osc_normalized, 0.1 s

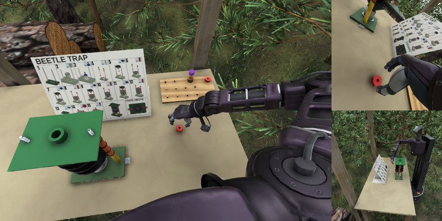R 378 -200 53, 0 0 -100, 62 79 0, 49, tips 12 10 105, 20 72 105, 5 72 105, -8 34 55, -18 33 50. Base. Camera 115 -29 631, 51 -20 -84, -37 -93 0

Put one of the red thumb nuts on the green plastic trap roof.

[0.000, 0.000, 0.000, 0.000, 0.000, 0.000, -0.33, 0.000, 0.000, 0.000, 0.000, 0.000, 0.000, 0.000, 0.000, 0.000, 0.000, 0.000, 0.000, 0.000, 0.000, 0.000, 0.000, 0.000, 0.000]
